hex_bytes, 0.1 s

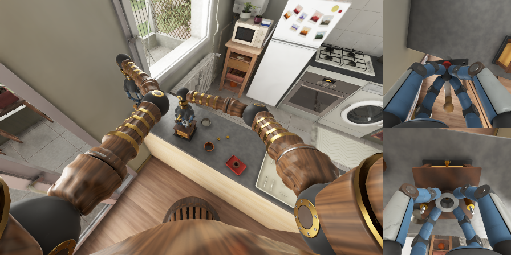R -50 830 607, 0 100 0, -35 0 94, 43, tips 0 -31 178, 31 0 179, 0 32 178, -32 0 179. L -378 695 723, 0 100 -1, 84 0 54, 17, tips 0 17 178, 17 0 178, 0 -20 179, -19 0 179. Base. Camera 1867, 0 83 56, 100 0 0

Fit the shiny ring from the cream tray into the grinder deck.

80380480E800800800DAA800800800800800800800800800800800800800800800800800800FD1800800800800800800800800800800800800800800800
